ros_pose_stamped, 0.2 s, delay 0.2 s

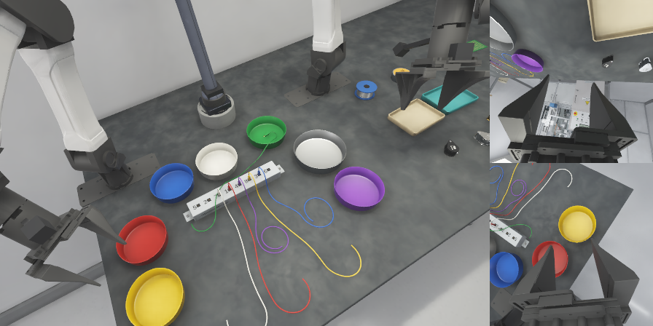R 321 -332 109, 47 41 -78, 67 -74 2, 67. L 338 341 113, 46 -32 -83, 47 88 -8, 75. Camera 586 -179 539, -58 24 -78, 48 87 -9
right_pose: {position: {x: 0.3210, y: -0.3319, z: 0.1088}, orientation: {x: -0.880, y: -0.342, z: -0.311, w: 0.112}}
right_gripper: {position: 0.0671}
left_pose: {position: {x: 0.3382, y: 0.3411, z: 0.1131}, orientation: {x: 0.223, y: 0.930, z: -0.108, w: 0.272}}
left_gripper: {position: 0.0750}

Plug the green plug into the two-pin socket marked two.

right_pose: {position: {x: 0.2958, y: -0.2764, z: 0.1225}, orientation: {x: -0.784, y: -0.550, z: -0.270, w: 0.102}}
right_gripper: {position: 0.0591}
